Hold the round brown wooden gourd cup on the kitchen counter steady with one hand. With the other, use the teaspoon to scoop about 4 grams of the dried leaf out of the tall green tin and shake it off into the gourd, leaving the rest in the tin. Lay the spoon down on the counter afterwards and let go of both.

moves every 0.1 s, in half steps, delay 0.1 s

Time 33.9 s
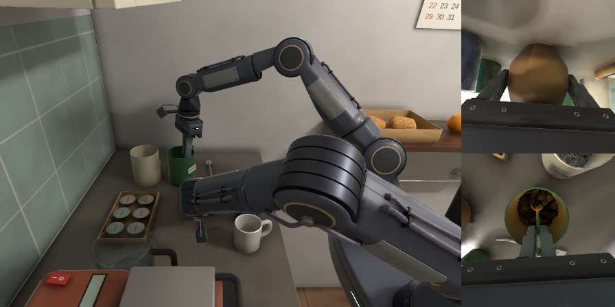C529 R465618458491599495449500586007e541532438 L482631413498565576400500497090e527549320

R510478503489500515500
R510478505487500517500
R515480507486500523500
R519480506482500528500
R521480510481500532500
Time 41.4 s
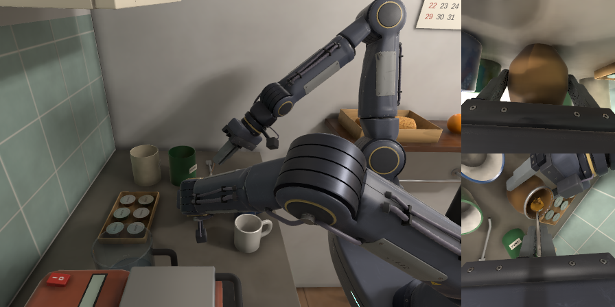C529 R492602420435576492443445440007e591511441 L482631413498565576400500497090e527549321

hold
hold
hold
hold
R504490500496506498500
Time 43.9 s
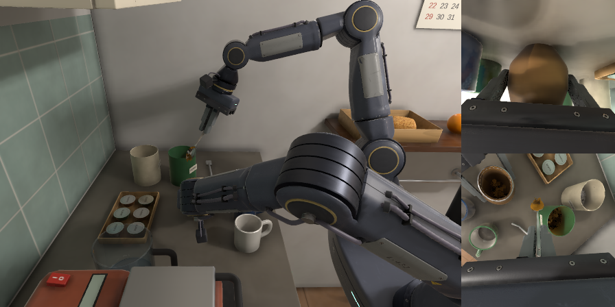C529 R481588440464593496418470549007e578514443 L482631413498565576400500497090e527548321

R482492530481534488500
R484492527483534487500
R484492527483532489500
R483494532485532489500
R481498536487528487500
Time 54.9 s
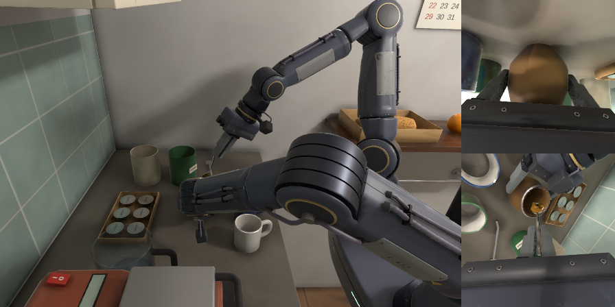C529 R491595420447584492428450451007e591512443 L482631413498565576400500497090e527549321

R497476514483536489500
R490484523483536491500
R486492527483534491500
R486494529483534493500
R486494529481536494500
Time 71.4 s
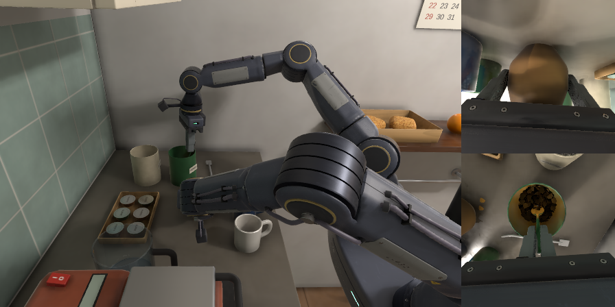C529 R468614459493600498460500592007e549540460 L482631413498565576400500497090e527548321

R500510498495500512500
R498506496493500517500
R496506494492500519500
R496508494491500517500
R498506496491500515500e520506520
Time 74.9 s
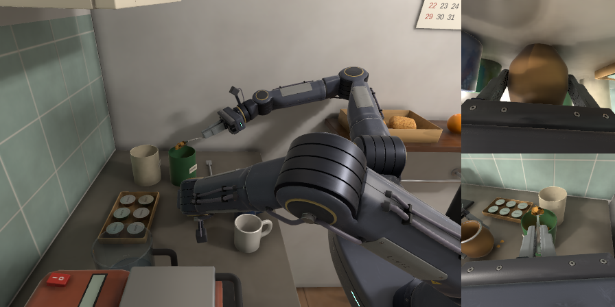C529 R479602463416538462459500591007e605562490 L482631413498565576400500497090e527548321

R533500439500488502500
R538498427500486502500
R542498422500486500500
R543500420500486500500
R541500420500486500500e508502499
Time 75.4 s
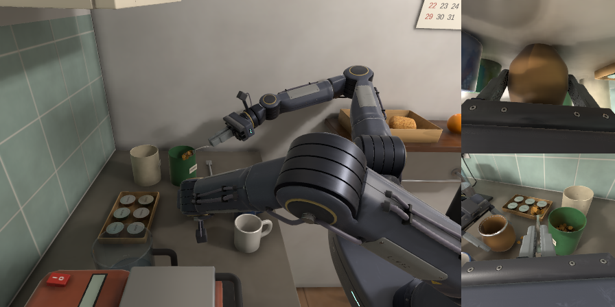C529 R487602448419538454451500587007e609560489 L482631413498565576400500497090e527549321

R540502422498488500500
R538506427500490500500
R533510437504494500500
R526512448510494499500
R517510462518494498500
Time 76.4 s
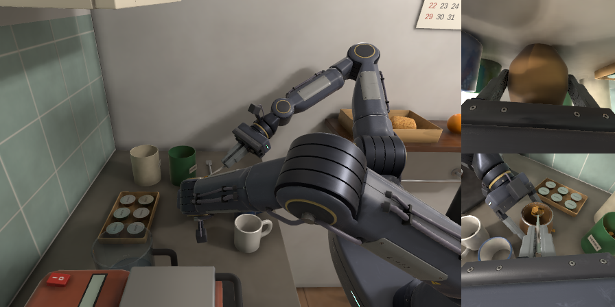C529 R497606423430554453437483576007e603540479 L482631413498565576400500497090e527549321

R492492495534480495500
R492490495534478493500
R494490495534478493500
R494488495534476495500e473470464
R493490493534478495500e471476470
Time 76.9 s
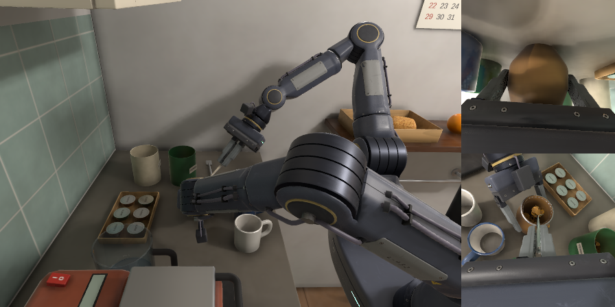C529 R495605422442571461423467555007e595526467 L482631413498565576400500497090e527549321

R493490491534478493500e467480471
R493492489534478493500
R493492489534476493500
R493494489534476495500
R493494489534476495500
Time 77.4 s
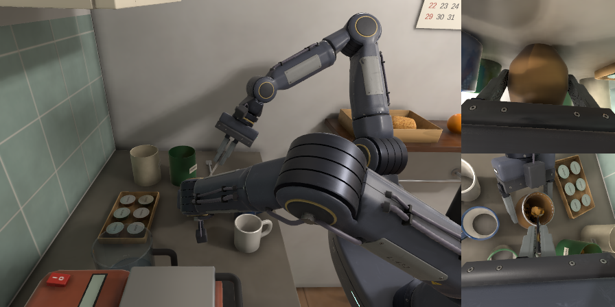C529 R492603421453584473412460527007e587521460 L482631413498565576400500497090e527549321

R495494488530476497500
R497496488526474500500
R501498492522470504500
R504500496521466508500e493508509
R504500498519464510500
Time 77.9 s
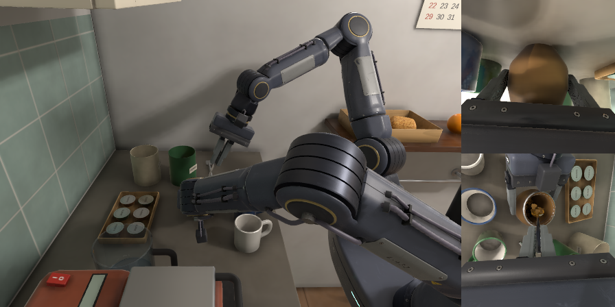C529 R490602418459590485409459499007e581521458 L482631413498565576400500497090e527548321

R502500498515464511500
R502500498515464513500
R504502498515464513500
R504500498515466511500
R504502498513468509500
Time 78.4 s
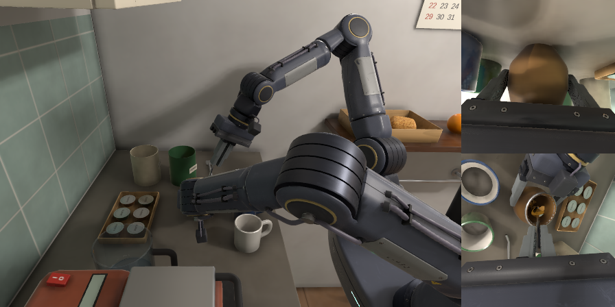C529 R490603418456588486419454464007e582522460 L482631413498565576400500497090e527548321

R502506498511476507500
R502504498506484505500
R502460500504492504500e514498501
R504426500
R504476498
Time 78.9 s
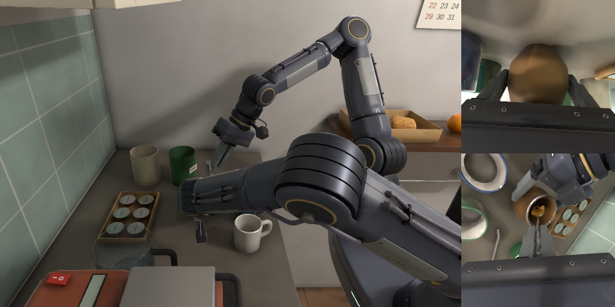C529 R491604418453587484432453443007e583523461 L482631413498565576400500497090e527548321

R502544498
R502520498
R504452498e517492492
R506478497
R504548498
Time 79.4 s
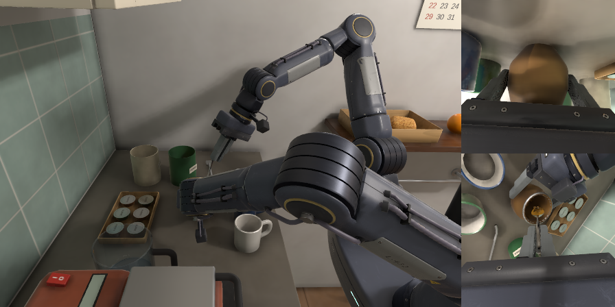C529 R491597418453587484433453443007e586522460 L482631413498565576400500497090e527548321

R500546498
R502492498
R504472498
R504486498
hold
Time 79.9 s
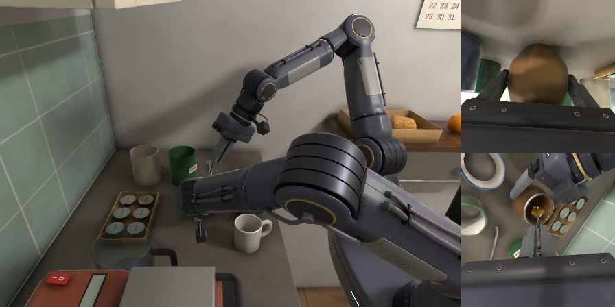C529 R491600418453587484433453443007e584522460 L482631413498565576400500497090e527549321

R502498500
hold
hold
R504492498498504498500
R504486500496510496500
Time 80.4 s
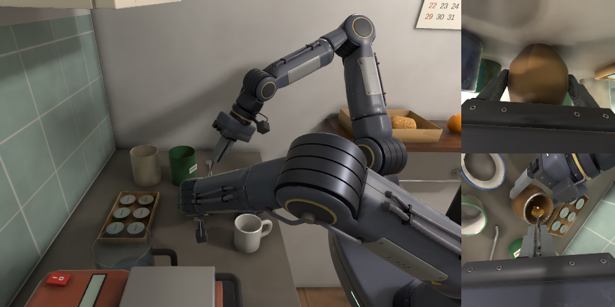C529 R491600418453587484433453443007e584522460 L482631413498565576400500497090e527548321

R506474501492520495500
R506466501487528491500
R508464505487534491500
R511464509487536491500e518482476
R516468519489538493500e526478470
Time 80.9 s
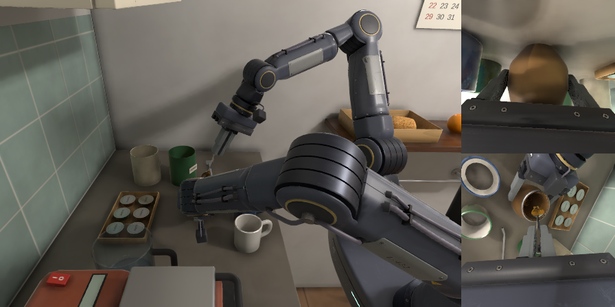C529 R491595419455588485422453457007e587519456 L482631413498565576400500497090e527549321

R518474527492538495500
R523480534494540497500
R527482540496540496500
R528482544494538499500
R530482546492538499500
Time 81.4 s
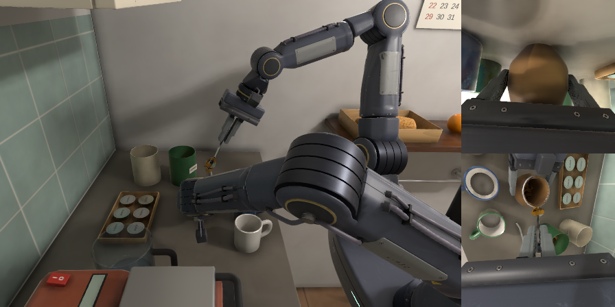C529 R495588426456589493411455491007e596511442 L482631413498565576400500497090e527549321

R532482549486538501500
R537486553482534504500
R537496557476526506500
R535510553472516506500
R530528550467504509500
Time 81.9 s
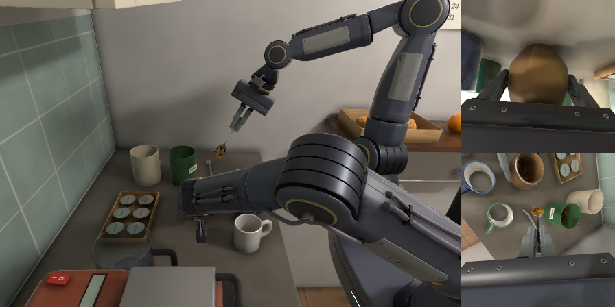C529 R504585440453588496415455527007e603506422 L482631413498565576400500497090e527549321

R524540542467494513500
R515550533469486517500
R510554523471482518500
R506556520474482524500
R504554518474486528500
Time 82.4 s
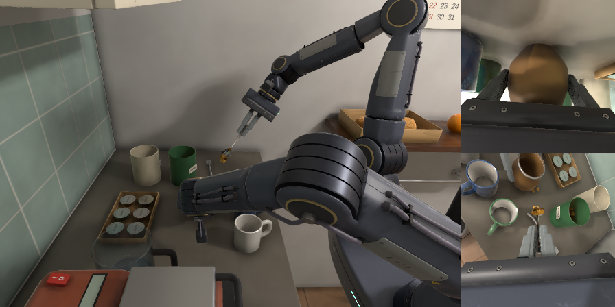C529 R509594449445579472418455535007e599508434 L482631413498565576400500497090e527549321

R502554518474494530500
R502552518476502530500
R504552520476510526500
R506550522474516520500
R508544517473522512500e494548569
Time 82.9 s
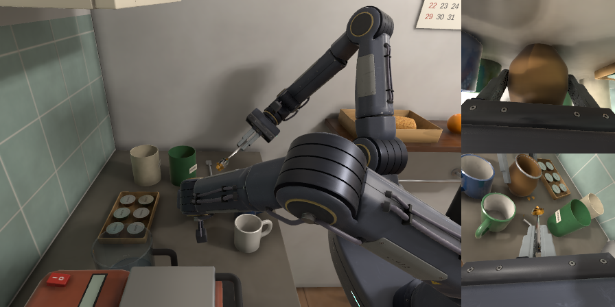C529 R509608455430554454429444542007e591517455 L482631413498565576400500497090e527548321

R509540515472526504500
R511532513473526494500
R511526513473526490500
R513518511473526486500
R513512511473526484500
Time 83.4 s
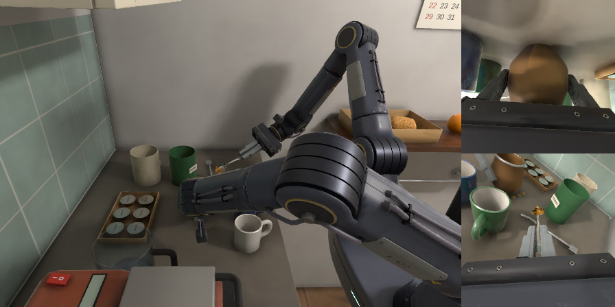C529 R511620460418539459444456571007e590526467 L482631413498565576400500497090e527548321

R513506511472526482500
R511502509473526484500
R511496511475526484500
R511496511475524484500
R513502511477522486500
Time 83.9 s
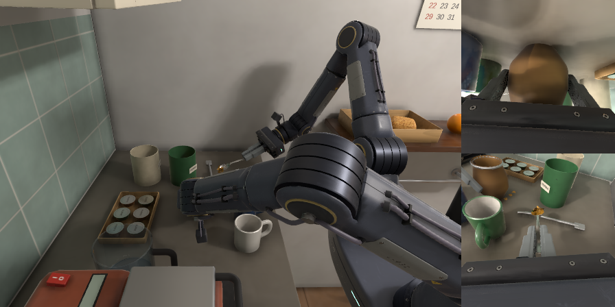C529 R513622463415542468457481588007e591525465 L482631413498565576400500497090e527549321

R515514509481518490500
R515532507489512493500
R514544505494506497500
R512546501
R508540501
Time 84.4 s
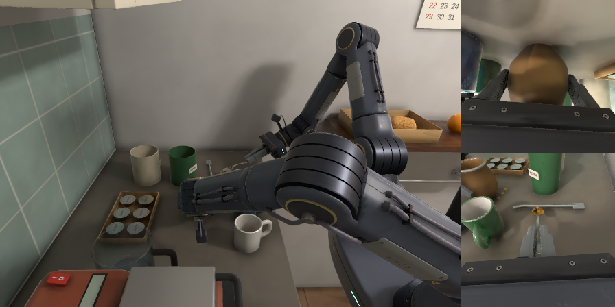C529 R516626465415545474471499596007e591527468 L482631413498565576400500497090e527549321

R504536500
R502532498
R502526498
R502520498
R502514498
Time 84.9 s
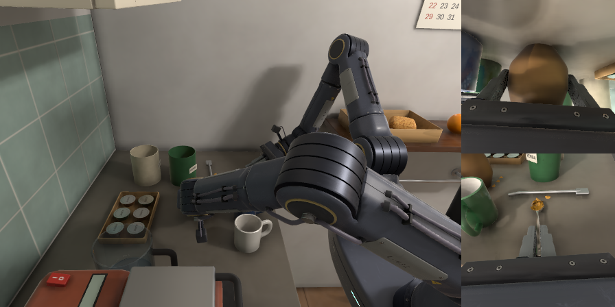C529 R517637466415545474471500596007e589535475 L482631413498565576400500497090e527548321

R502508498e505510508
hold
hold
hold
hold
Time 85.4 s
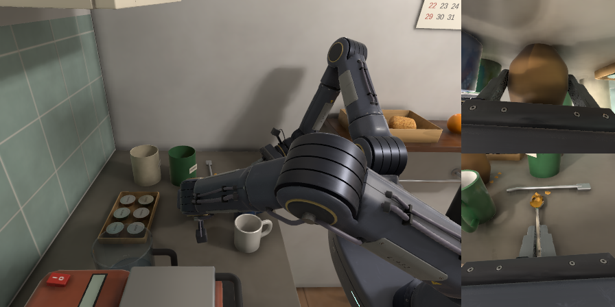C529 R517639466415545474471500596007e590537477 L482631413498565576400500497090e527549321

hold
R502500498500500500517 L502498498500500500520
hold
hold
hold
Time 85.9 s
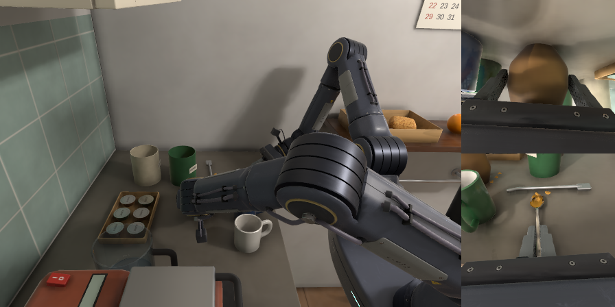C529 R517639466415545474471500596007e590537477 L482631413498565576400500497103e527549321

hold
hold
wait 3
R504492500 L502494496
R504484500 L503490490
R504468500 L504478480
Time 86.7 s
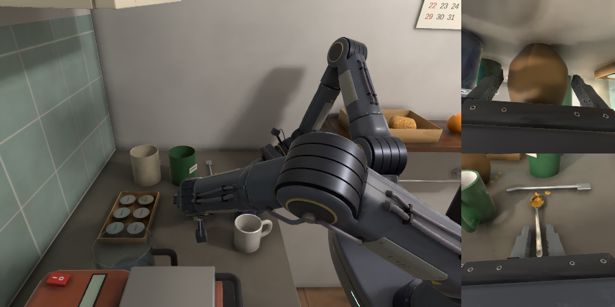C529 R518639466415545474471500596024e590537477 L482631413498565576400500497110e527548321

R504452498 L503464470
R504434496 L503446464
R499420494 L503434460
R494408495 L505422461
R491404491 L503412468
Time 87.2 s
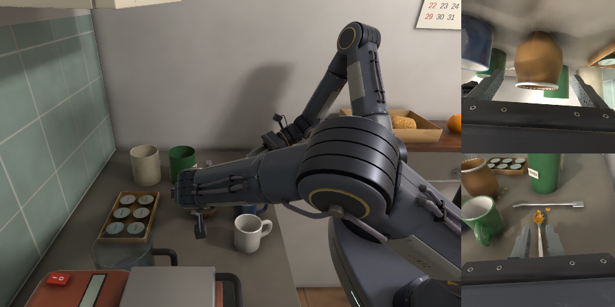C529 R518623466415546474471500596024e592526466 L482619405498565576400500497110e531541315

R491418493 L504408476
R494438495 L502406482
R498466496 L503422488e530466499
R500484498 L503444494e522478504
L502470496
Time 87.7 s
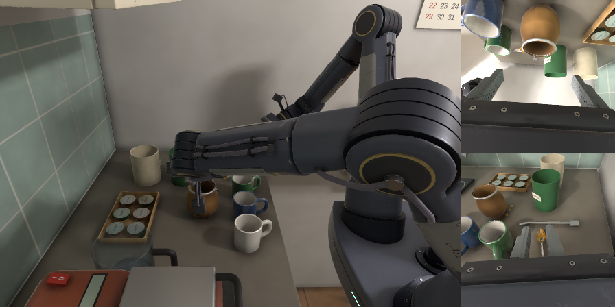C529 R516608464415546474471500596024e594515450 L482597400498565576400500497110e540530311

L502486498
hold
hold
hold
hold
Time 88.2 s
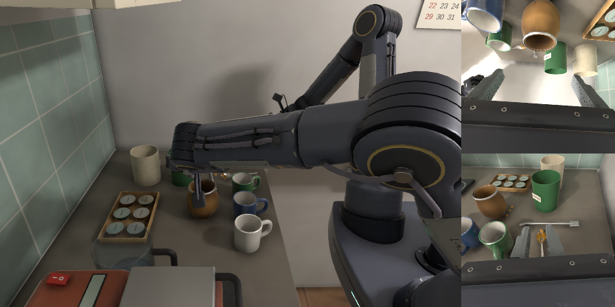C529 R515608465415545474471500596024e594515450 L482595400498565576400500497110e542528311

hold
hold
hold
hold
hold
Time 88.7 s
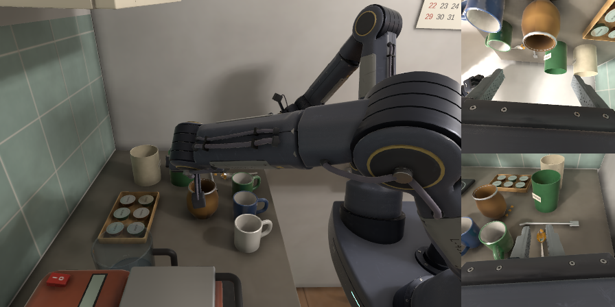C529 R516608465415545474471500596024e594515450 L482595400498565576400500497110e542528311

done
